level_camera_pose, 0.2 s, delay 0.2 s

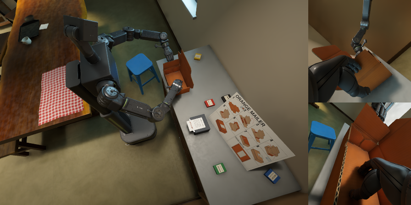R 44 1104 668, 0 100 1, 21 -1 98, 50, tips 13 8 104, 18 71 106, 3 71 105, -11 71 102, -23 73 92. L -14 1012 879, 14 90 -41, -24 43 87, 50, tips 13 -8 104, 18 -71 105, 3 -70 105, -10 -72 102, -23 -73 92. Base. Camera 1119, -12 89 43, 99 14 0
R511776417500600501521499598050t500500500i500500500m500500500r500500500l500500500 L497753470514590459476543587050t500500500i500500500m500500500r500500500l500500500 B500500500

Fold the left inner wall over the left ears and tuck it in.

R511778417500600500521500598052t499501501i500500499m500506501 L500754459509595469476533591050t500499499i501500500m500499500l500499500
